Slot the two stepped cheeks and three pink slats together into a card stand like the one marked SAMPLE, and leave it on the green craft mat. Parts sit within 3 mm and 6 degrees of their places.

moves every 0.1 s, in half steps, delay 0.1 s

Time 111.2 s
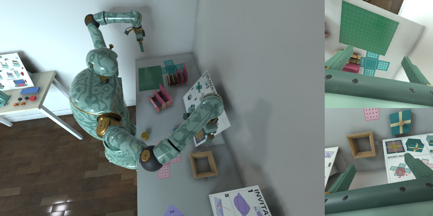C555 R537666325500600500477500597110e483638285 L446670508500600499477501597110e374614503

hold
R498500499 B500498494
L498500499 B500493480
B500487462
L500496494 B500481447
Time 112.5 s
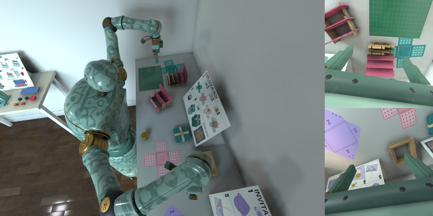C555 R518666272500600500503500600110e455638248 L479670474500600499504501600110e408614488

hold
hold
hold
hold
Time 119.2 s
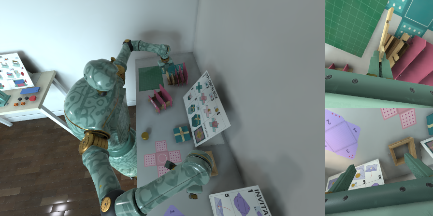C555 R518666272500600500503500600110e455638248 L490717485501600499588499547003e419662505

L451514545499438502500e442496502
L449514544500438500500e446494499
L447516546502438501500
L449516546502436501500
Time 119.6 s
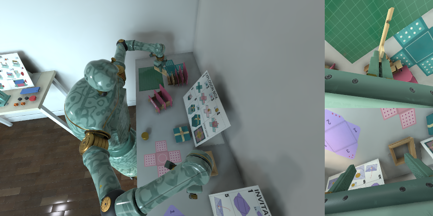C555 R518666272500600500503500600110e455638248 L480720494501600499559500581003e408661505

L451516545500436500500
L449514544500438500500
L449514546500438500500
L451514545502440501500e457494490
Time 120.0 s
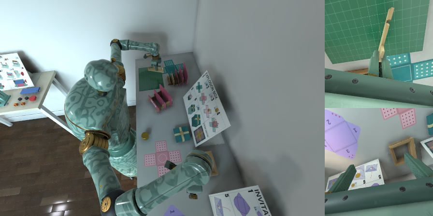C555 R518666272500600500503500600110e455638248 L470723504500600500517500599003e397658504

L458512537500450500500
L470508526500462500500
L482504515500478500500
hold
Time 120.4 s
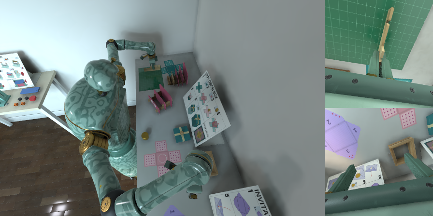C555 R518666272500600500503500600110e455638248 L463725510501600500488500599003e392657502

hold
hold
L498510499
L498522499
L498528499502500501500
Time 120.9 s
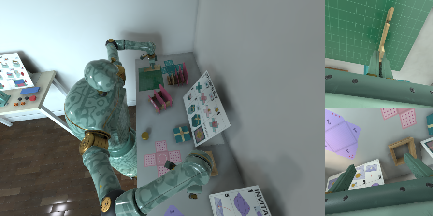C555 R518666272500600500503500600110e455638248 L463727510500600500488500599003e392657502

L498526499
L498520499
L500514500
hold
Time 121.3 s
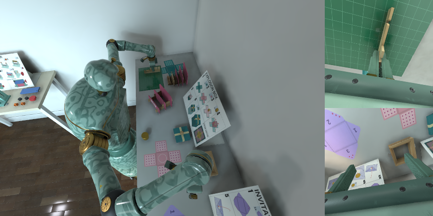C555 R518666272500600500503500600110e455638248 L463732510500600501488499599003e393658503

L500502500
hold
hold
L500500500
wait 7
L500500500500500500519
hold
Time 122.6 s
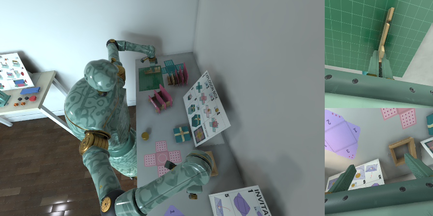C555 R518666272500600500503500600110e455638248 L463732510500600501488499599003e393658503

hold
hold
L498494499
L498482499
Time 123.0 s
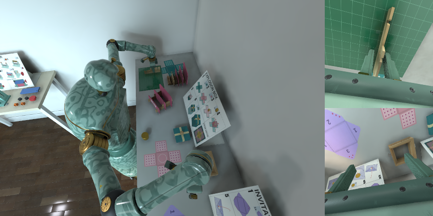C555 R518666272500600500503500600110e455638248 L463732510500600501488499599022e393658502

L498466499
L503440497
L511424491500502500500
L520438484500512500500e509500503
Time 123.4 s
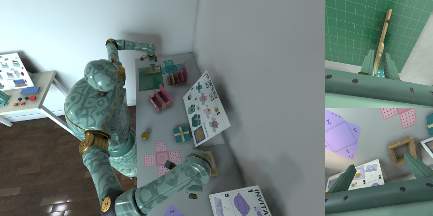C555 R518666272500600500503500600110e455638248 L464723509501600501488499599022e392655502

L528462480499524502500
L535482476499540502500
L541492471500554500500
L550498464498562499500
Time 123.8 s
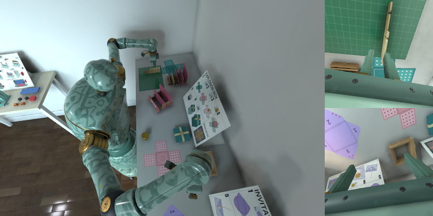C555 R518666272500600500503500600110e455638248 L470716505500600501509499600022e398657504

L558502458498564499500
L563504458500564500500
L563504458500562500500
L561504457500562500500
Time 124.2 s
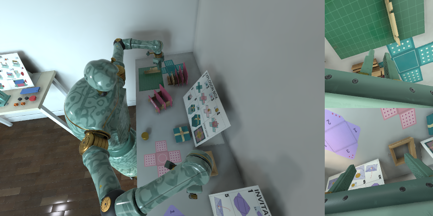C555 R519666272500600500503500600110e455638248 L482716496500600500553500585022e411660505

L561504455500562500500
L561502455500562500500
L561502457500562500500
L559504456500562500500
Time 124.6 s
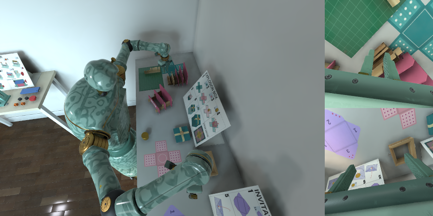C555 R519666272500600500503500600110e455638248 L495717487500600500585500553022e426663505

L558504458501560498500
L547502465499548497500
L533502477500534500500
L516500489500518500500
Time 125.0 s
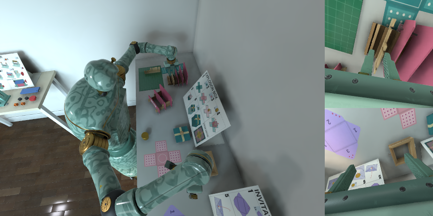C555 R519666272500600500503500600110e455638248 L506718479500600499599500517022e437666502

hold
hold
hold
hold
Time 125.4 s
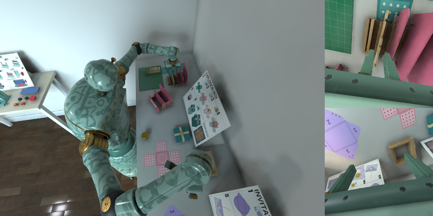C555 R518666272500600500503500600110e455638248 L507718478500600499599500512022e438666502

L498512499
L498526499
L498544499
L500556500e500504500
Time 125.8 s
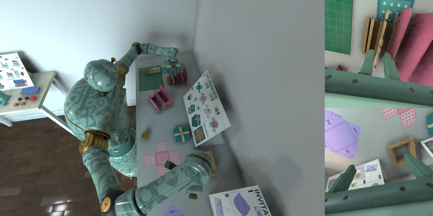C555 R518666272500600500503500600110e455638248 L507722478500600499599500512022e438667502

L500550500
L500534500
L498516499
hold
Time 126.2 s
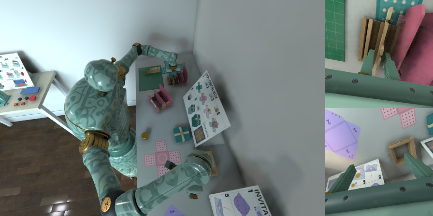C555 R518666272500600500503500600110e455638248 L507731478500600499599500512022e439668502

hold
L498498499500500500478
hold
hold
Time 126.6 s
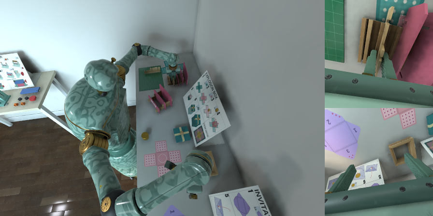C555 R518666272500600500503500600110e455638248 L507731478500600499599500512003e439668502

hold
hold
hold
L500484500
L500466500
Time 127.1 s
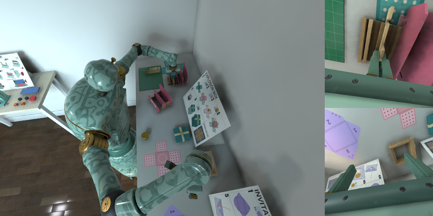C555 R519666272500600500503500600110e455638248 L507731478500600499599500512003e438668502

L498438499
L496424501
L487436500500492500500
L477460501500480500500
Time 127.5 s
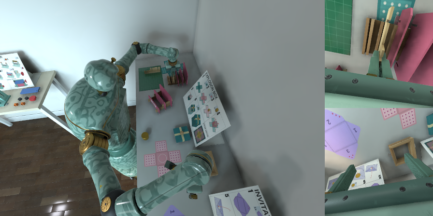C555 R518666272500600500503500600110e455638248 L506718478500600499599500514003e437665502

L465484503500462500500
L457500503500448500500
L451510503500440500500
L447514501499438502500
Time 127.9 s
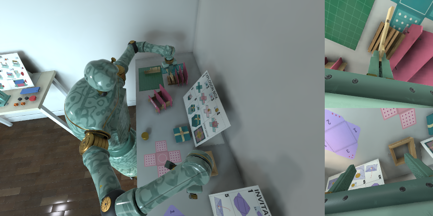C555 R518666272500600500503500600110e455638248 L498717478501600500589499546003e429664504

L442516502499438502500
L442514502500438500500
L442514502500436500500
L444514503500436500500
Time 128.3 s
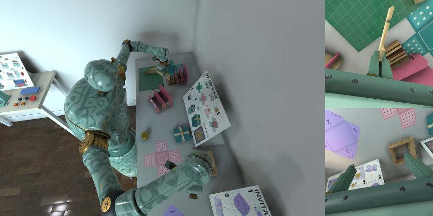C555 R518666272500600500503500600110e455638248 L486720479501600500559499581003e418662506

L444516503500438500500
L442516502500438500500e448492498
L442514502497438501500e444494496
L446514503497440501500
